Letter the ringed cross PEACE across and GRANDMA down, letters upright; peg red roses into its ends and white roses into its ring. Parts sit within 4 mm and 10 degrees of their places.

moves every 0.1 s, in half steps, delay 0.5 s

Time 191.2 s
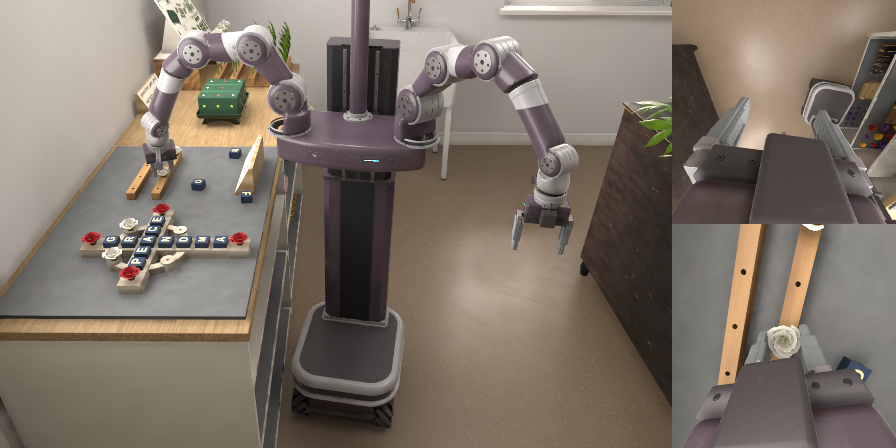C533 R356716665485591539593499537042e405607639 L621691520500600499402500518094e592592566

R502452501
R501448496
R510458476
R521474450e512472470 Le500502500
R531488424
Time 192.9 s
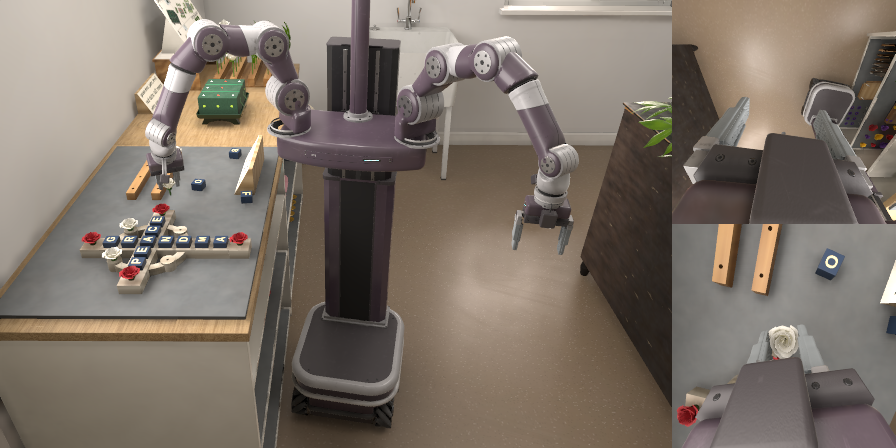C533 R375702617484590540593500538038e419594613 L621691520500600499402501518094e592592566

R523510444
R512510470
R503510491
hold
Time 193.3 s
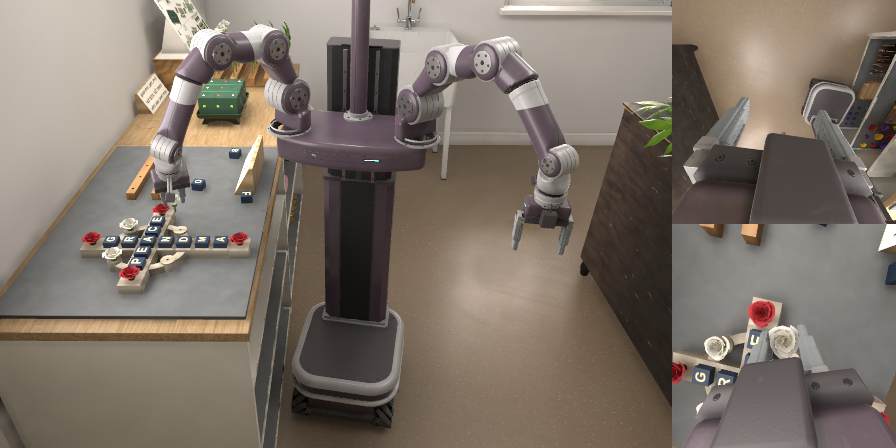C533 R384703594484590540593500537038e424596600 L621691520500600499402501518094e592592566

hold
hold
R501508503498500499500
R502516501
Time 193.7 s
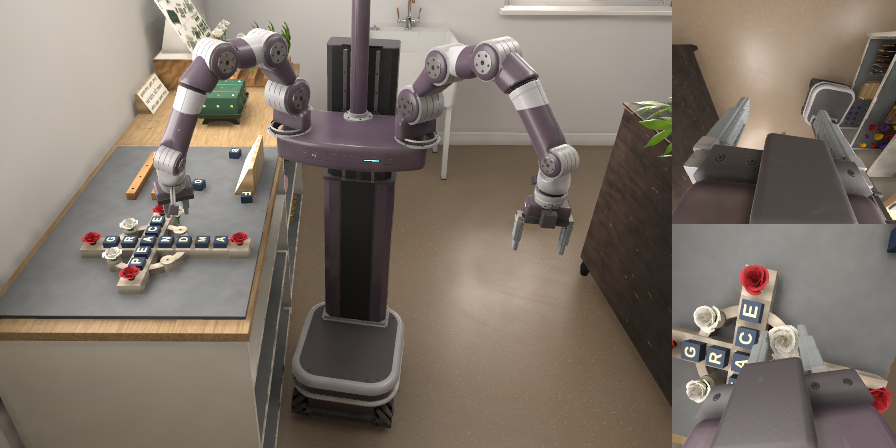C533 R388705583484590540593500537038e427599593 L621691520500600500402500518094e592592566

R500514500
hold
hold
hold
hold
